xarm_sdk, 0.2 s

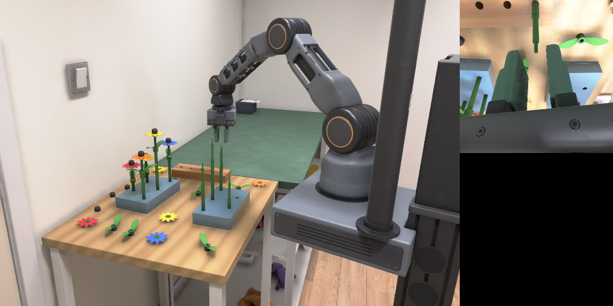R 554 -143 158, -3 6 -100, -90 -43 0, 22. Base. Camera -198 960 544, 52 -80 -31, -84 -55 1
arm.set_servo_cartesian([554.3, -143.3, 157.9, -180.0, 3.9, -64.7])
arm.set_gripper_position(197)
base.move(0.0, 0.0, 0.0)

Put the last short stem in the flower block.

arm.set_servo_cartesian([554.3, -143.2, 137.8, -180.0, 3.9, -64.7])
base.move(0.1, 0.0, 0.0)
